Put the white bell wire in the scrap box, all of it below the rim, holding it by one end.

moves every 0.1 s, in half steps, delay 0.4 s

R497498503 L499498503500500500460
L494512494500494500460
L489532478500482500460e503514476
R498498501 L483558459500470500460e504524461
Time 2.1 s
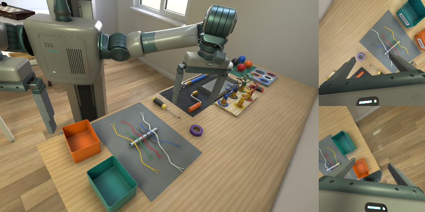C538 R429582316500600500401500485128e349528342 L543586369500600500401500485128e561543448

L480578443500460500460e503524449
L478594436500454500483e499518444
L477600432498452501500e498522440
R497498503 L476604436497450499500e498526440
L476606438497450499500e498534440
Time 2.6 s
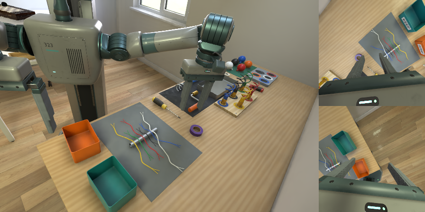C538 R429582316500600500401500486128e349528342 L541592365500600500403500475046e562544445

L478610444498448501500
L481612447498448501500
L483614453498450501500
L485614459497452499500
L485604467497456499500e497544457
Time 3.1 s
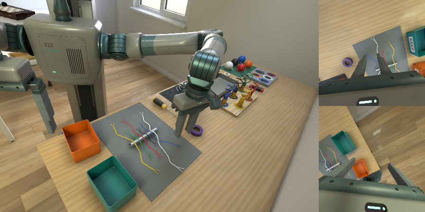C538 R429582316500600500401500485128e349528342 L537613352500600501417501444039e561549434

L490586476497464499500e498538467
L493558485496474501500
L496532493
hold
hold
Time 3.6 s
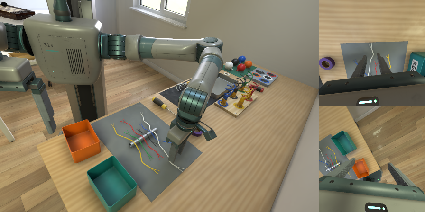C538 R429582316500600500401500486128e349528342 L534633343500600501438501422039e560555423

hold
hold
hold
hold
L497494503
hold
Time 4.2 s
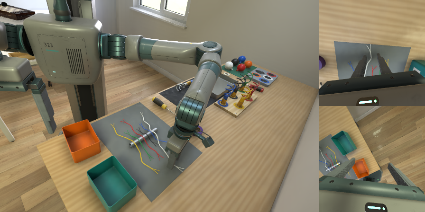C538 R429582316500600500401500486128e349528342 L534641341500600500447499415039e560559421

hold
L496496501
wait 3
L499498503500500500482
L499502503
L501506504
L503510503501500497500
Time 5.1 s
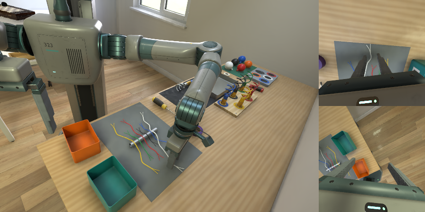C538 R429582316500600500401500486128e349528342 L533641341500600500447499415039e560559422

L503512503
L501512502
L501512502
L499512503
L499514503
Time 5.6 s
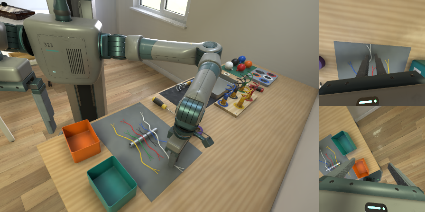C538 R429582316500600500401500486128e349528342 L534642342500600500447500415021e560559422

L499514503
L499514503
L499498503
hold
hold
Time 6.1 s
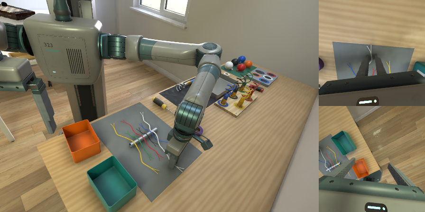C538 R429582316500600500401500486128e349528342 L534645342501600500447501415021e560560421

hold
hold
hold
hold
L499500503500502500478
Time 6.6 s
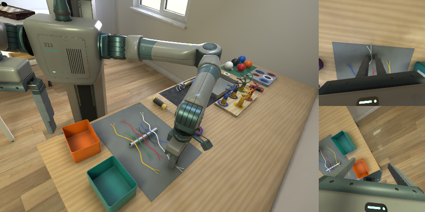C538 R429583316500600500401500486128e349528342 L534645342500600500447500415021e560560421

hold
hold
hold
hold
hold
L497478505
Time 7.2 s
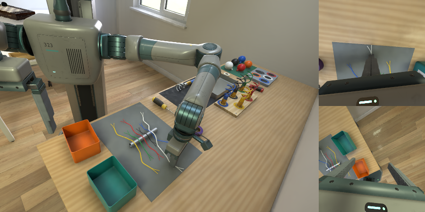C538 R429582316500600500401500486128e349528342 L534645342500600500446500416000e560560421

L494452508
L488416516
L483394526
L478380536e500462527
L474378544
L469378549
L465380557
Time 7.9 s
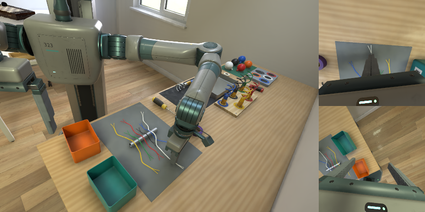C538 R429583316500600500401500485128e349528342 L534639343500600500446500416000e560559423

L464380559
L461380563
L461380563e497466524
L462382564e494462521
L463382564502498499500e491458519
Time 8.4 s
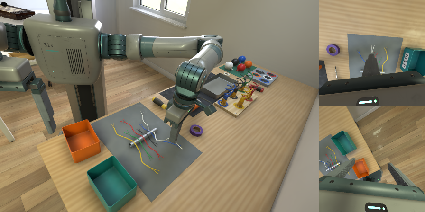C538 R429582316500600500401500486128e349529342 L529616351500600499446500416000e561553430

L464380559e490456514
L467376554503498501500e486452509
L469372548503498501500e482446503
L473370540e479442498
L475368533502496499500e473436494
